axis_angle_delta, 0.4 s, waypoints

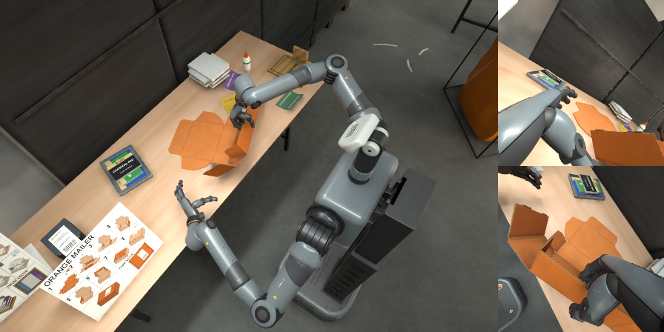R 562 -104 1085, -46 -18 -87, 81 32 -49, 34, tips 17 22 123, 26 72 125, 6 72 125, -15 72 121. L 571 232 1016, 17 -95 -28, -98 -17 -3, 96, tips 17 34 108, 31 -127 109, 6 -128 110, -20 -128 107. Base. Camera 10 598 2237, 32 -40 -86, -82 -57 -4

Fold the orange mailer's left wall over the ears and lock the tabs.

right position: -0.4 -0.1 -0.8; rotation: -0.46 0.89 0.00 1.0; gripper: 1.8; thumb: 0.0 0.8 0.1; index: -0.1 -0.9 0.0; middle: 0.0 -0.9 0.0; ring: 0.1 -0.9 0.0
left position: -0.1 0.0 -0.1; rotation: 0.74 0.31 -0.60 0.6; thumb: 0.0 -0.1 0.0; index: 0.0 0.0 0.0; middle: 0.0 0.0 0.0; ring: 0.0 0.1 0.0
base: 0.0 0.0 0.0
